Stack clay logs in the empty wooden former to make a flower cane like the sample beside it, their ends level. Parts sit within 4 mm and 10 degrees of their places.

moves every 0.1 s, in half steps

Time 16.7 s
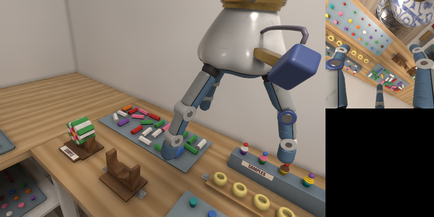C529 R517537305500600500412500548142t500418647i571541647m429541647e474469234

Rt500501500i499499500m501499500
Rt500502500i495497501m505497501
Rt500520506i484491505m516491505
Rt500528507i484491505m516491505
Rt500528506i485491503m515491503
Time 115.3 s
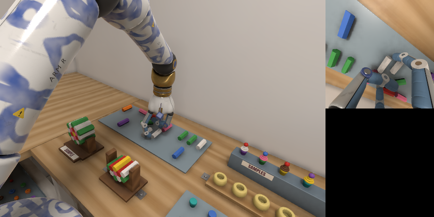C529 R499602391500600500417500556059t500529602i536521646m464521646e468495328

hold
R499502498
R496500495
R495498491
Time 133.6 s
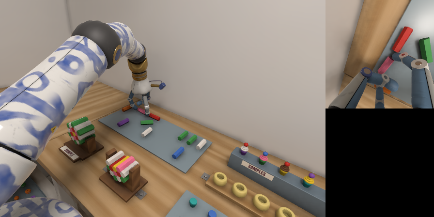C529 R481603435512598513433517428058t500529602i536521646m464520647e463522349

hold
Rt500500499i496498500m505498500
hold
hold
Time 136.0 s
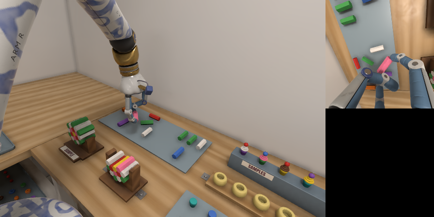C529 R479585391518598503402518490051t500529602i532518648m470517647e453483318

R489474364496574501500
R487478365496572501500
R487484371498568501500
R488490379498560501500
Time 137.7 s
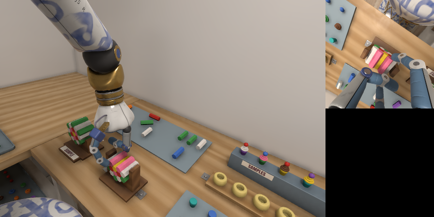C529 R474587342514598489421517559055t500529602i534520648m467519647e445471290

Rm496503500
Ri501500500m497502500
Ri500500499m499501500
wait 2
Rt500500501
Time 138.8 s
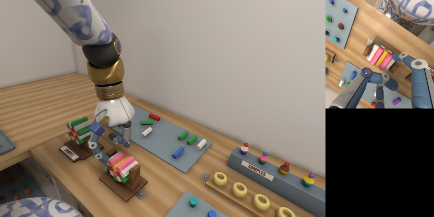C529 R475582343514599490422517560058t500529603i536521647m464521647e444471288

R520452569503532503500
R525472597503556503500
R527496614506576504500
R527514622508586506500
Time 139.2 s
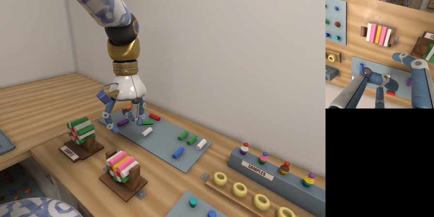C529 R479576361507599488450514585058t500529602i536521647m464521647e448474301

R526526624511588502500t500500501
R525532622513588500500t500499500
R524534625512588498500
R525538627512588498500
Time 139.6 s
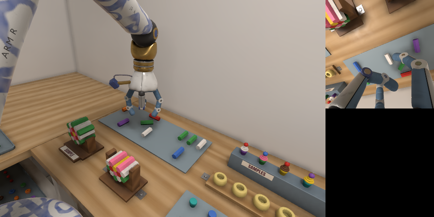C529 R484582387499600493511507599058t500528602i536521647m464521647e454486323

R522540626511584496500t500500501
R522540613511566496500
R519540599509546497500
R518538572506526498500
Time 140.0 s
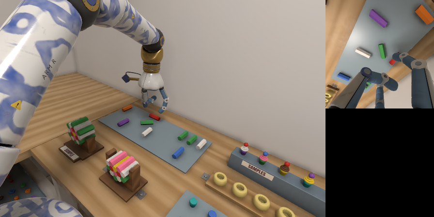C529 R488590411499600499556502583058t500528603i536521647m464521647e457504340

R513536549t500500499
R508526523
R503516508
R500508500
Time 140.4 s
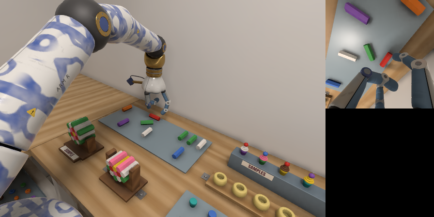C529 R490596418499600500560501580058t500528602i536521647m464521647e459512345

hold
hold
hold
R499506504
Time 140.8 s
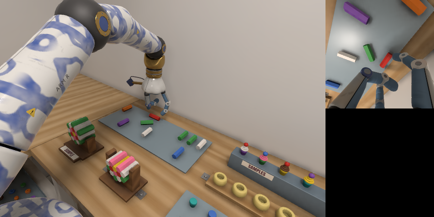C529 R490596418499600500560500580058t500528602i536521647m464521647e459512345

R498516507t500500499
R499522504
R500522500t500500501
R500522500
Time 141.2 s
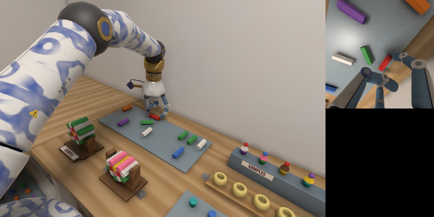C529 R490600418499600500560500580058t500528601i536521647m464521647e459514346

R500520500
R500516500
R500510500t500500499
R500504500
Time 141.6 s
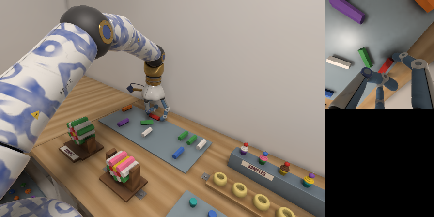C529 R490604418499600500560500580058t500528603i536521647m464521647e459516347

hold
Rt500500501
Rt500500501
Ri496497500m504497500
hold
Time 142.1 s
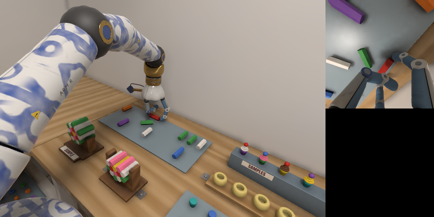C529 R490604418499600500560500580057t500528603i536521647m465520647e459516347

Rt500500499m504497500
Ri496498500m504498500
hold
Ri495498500m504498500
Rt500500501m506498499
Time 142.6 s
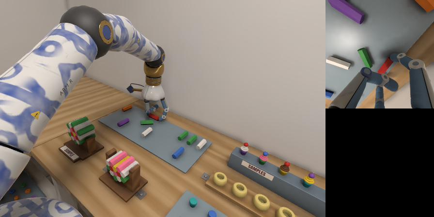C529 R490604419499600500560500580051t500528602i532518647m469517647e459516347

Ri494498499m507498499
Ri493498499
Rt500500499i493499498m507500498
Ri492500499
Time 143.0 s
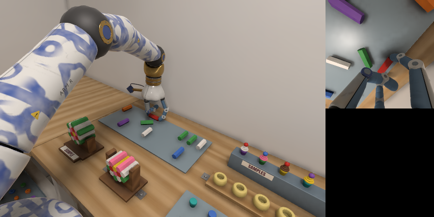C529 R490604419499600500560500580050t500528602i531517647m469517647e459516347

hold
hold
R499482492e488486496
R497464478500494500500e483462482
R489450443500478500500e483426457
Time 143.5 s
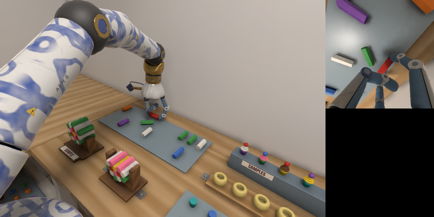C529 R490600417500600500559500581051t500528602i531518647m469517647e458512345

R485450408500460500500e485400431
R483454383498438501500e489394413
R483460372498422501500
R483466371498414501500
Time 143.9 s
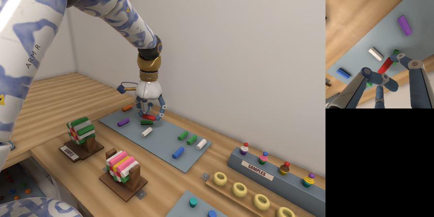C529 R487591394500600501521499598051t500528601i531518648m469517647e455490328

R483468371497412499500
R483472372496414499500
R482474375496412501500
R482478379496414501500
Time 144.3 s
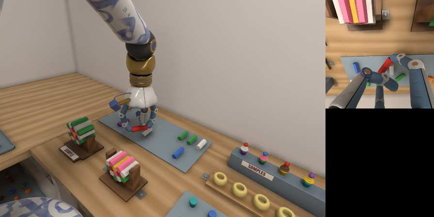C529 R483585368500600501459499591051t500528602i531518648m469517647e453476305

R482482386498422501500
R484488398498440501500
R485494412496460501500
R487504431496478501500
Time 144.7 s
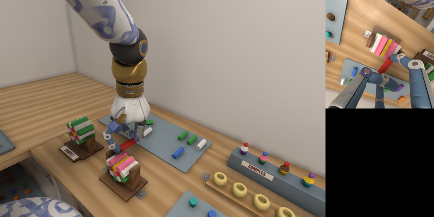C529 R480582346500600501423499564051t500528601i531518648m469517647e447471287

R489514451498490501500
R495518474
R497518492
R500510500
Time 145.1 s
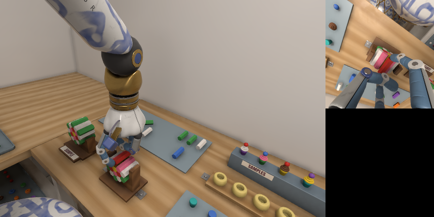C529 R478585339500600501421500561051t500528602i531518648m469517647e446470285

hold
hold
R500500500
Rt500500501i504502500m496502500
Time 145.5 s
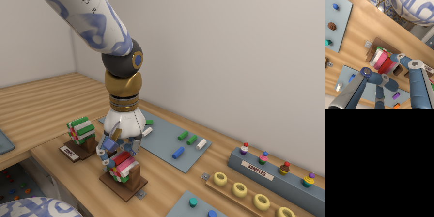C529 R478586339500600500421500561051t500528602i531518648m469517647e446470285

hold
Ri504503500m496503500
Rt500500499i503502500m496503500
Rm498502500
Rt500500501i501500499m499501500
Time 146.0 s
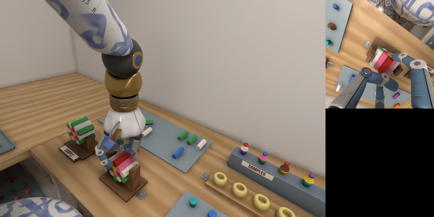C529 R478586339500600500421500561058t500528601i536521648m464521647e446470285

Rt500500501
hold
hold
Rt500500499
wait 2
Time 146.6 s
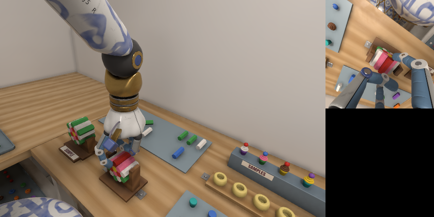C529 R478586339500600500421500561058t500528602i536521647m464521647e446470285

R500480500t500500501
R501460502t500500501
R510446511
R526448527
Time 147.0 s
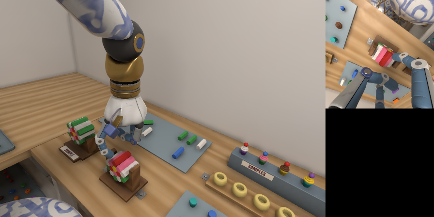C529 R480577341500600501421500561058t500528603i536521647m464521647e444470281

R550468553t500500499
R571492577
R584514590500502500500
R586526591t500500501
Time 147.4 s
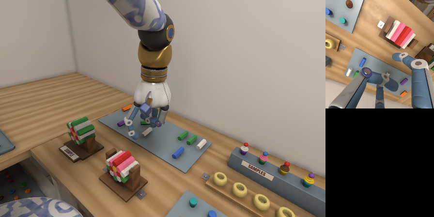C529 R494576357499600500421499561058t500528602i536521647m464521647e452473295

R586534591t500500501
R584540591501502497500
R583542588
R580544585t500500499
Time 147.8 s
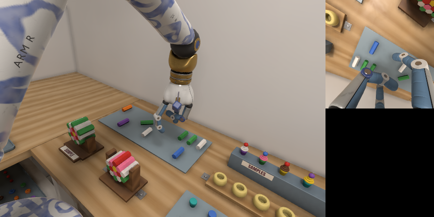C529 R512585375499600499422500562058t500528603i536521647m464521647e467484314

R570544575
R558542565
R543538544t500500501
R529534528t500500501
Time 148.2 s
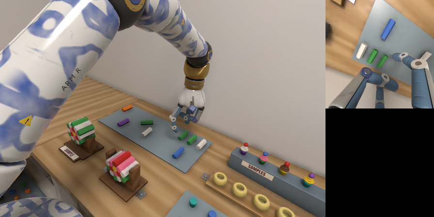C529 R523593387499600499422500562058t500529602i536521647m464521647e477499326

R513524513
R503516503
Rt500500499
hold
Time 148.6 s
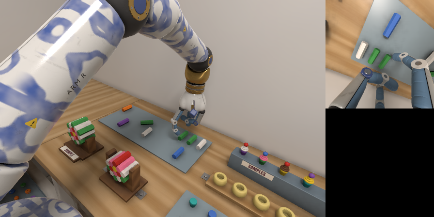C529 R524596388500600500422500562058t500529602i536521647m464521647e478501328

hold
R501508504
R503518508t500500501
R502524506
R501522502
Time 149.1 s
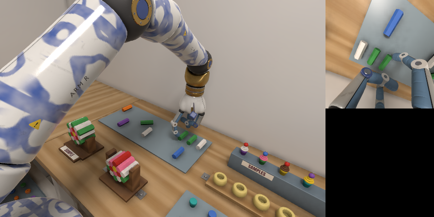C529 R524599389500600500422500562058t500528603i536521647m464521647e479503329

R500520500t500500499
R500520500
R500516500
R500510500t500500501
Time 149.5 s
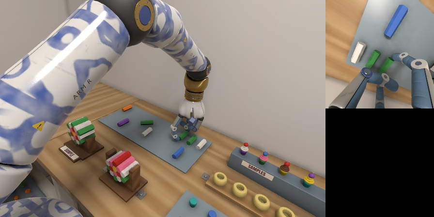C529 R524604389500600500422500562059t500529602i536521647m464521647e480505330

Rt500500501
hold
hold
Rt500500499
Ri496498500m504497500
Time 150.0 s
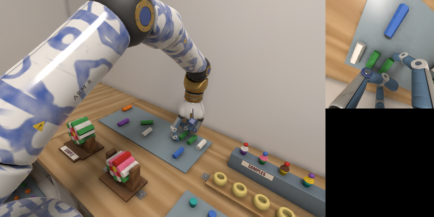C529 R524604389500600500422500562059t500529602i536521647m464521647e480505330

hold
Rt500500501i496498500m504497500
Ri496498500m504498500
Ri497498500
